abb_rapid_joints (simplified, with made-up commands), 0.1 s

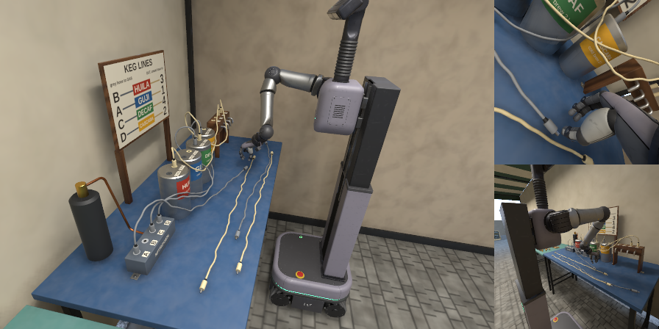R joints 101 13 36 114 43 68 -43, 436 -58 68, 0 -9 -100, 96 -28 3, 19, tips 13 24 105, 20 55 105, 5 55 106, -8 34 56. Torso joints 809. Base. Camera 231 1189 726, 14 -87 -48, -98 -18 5
MoveAbsJ [101.2,13.3,36.1,114.0,42.8,67.6,-42.5], v10, fine, tool0;
g_MoveTo 18.8;
Set_thumb [12.6,23.7,104.8];
Set_index [20.1,54.9,105.2];
Set_middle [4.9,55.3,105.6];
Set_ring [-8.5,34.1,56.0];
Set_torso [809.1];
Set_base [0.0,0.0,0.0];

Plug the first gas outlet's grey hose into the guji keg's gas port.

MoveAbsJ [96.1,11.5,34.5,109.4,39.5,66.4,-40.8], v300, fine, tool0;
g_MoveTo 18.5;
Set_thumb [12.7,23.6,104.9];
Set_middle [4.9,55.5,105.7];
Set_ring [-8.5,34.2,56.0];
Set_base [0.0,-0.1,0.0];
